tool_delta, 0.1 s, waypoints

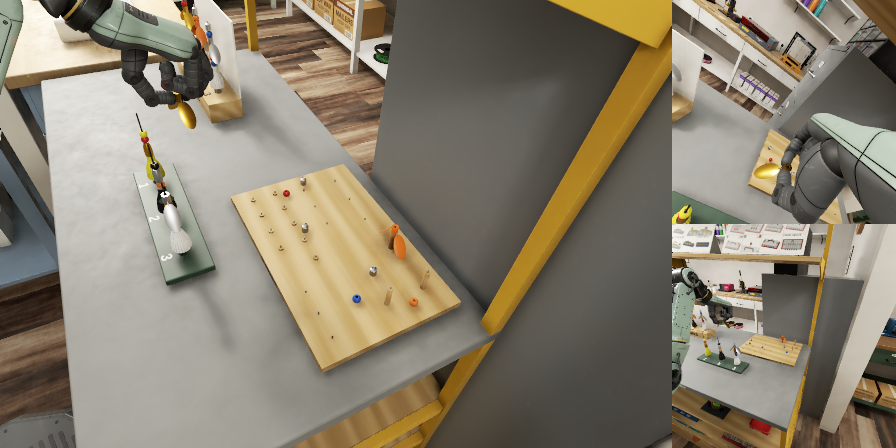R -220 351 589, 7 100 2, 93 -7 36, 0, tips 22 42 128, 25 67 130, 8 54 76, -13 52 67. Base. Camera 570, 4 72 70, 100 -6 0

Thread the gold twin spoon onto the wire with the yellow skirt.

R555450502501500498501t502505498i501495497m500499501r500499500 B500500499
